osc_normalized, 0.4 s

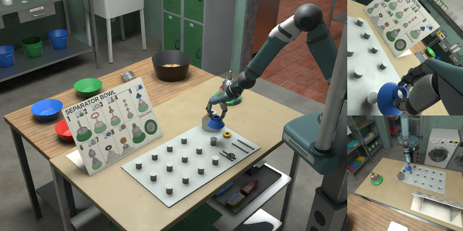R 420 329 145, 0 0 -100, 76 65 0, 24, tips 15 26 124, 24 64 126, 7 66 125. Base. Camera -883 1121 1158, 76 -34 -55, -41 -91 0

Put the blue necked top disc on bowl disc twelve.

[0.409, -0.330, 0.261, 0.000, -0.002, -0.258, 0.81, 0.000, 0.000, 0.000, 0.000, 0.000, 0.000, 0.000, 0.000, 0.000, 0.000, 0.000, 0.000]
